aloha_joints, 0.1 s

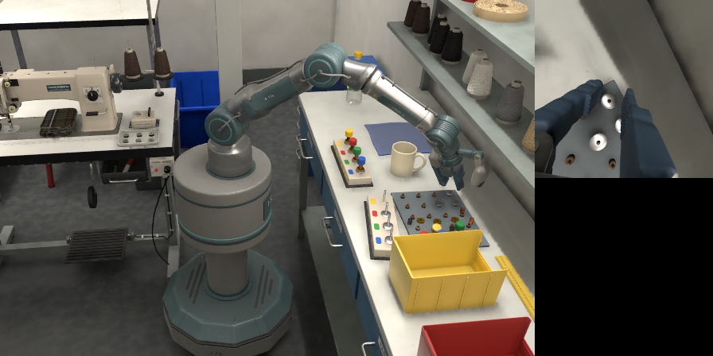R joints 17 46 71 32 50 86, 768 -119 54, 37 31 -88, 82 -54 16, 34. Torso joints 14. Camera 357 -1580 1025, -10 82 -56, 99 12 0
[0.294, 0.806, 1.248, 0.555, 0.867, 1.500, 0.38, 0.014]

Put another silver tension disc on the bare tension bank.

[0.296, 0.808, 1.254, 0.568, 0.859, 1.486, 0.38, 0.014]
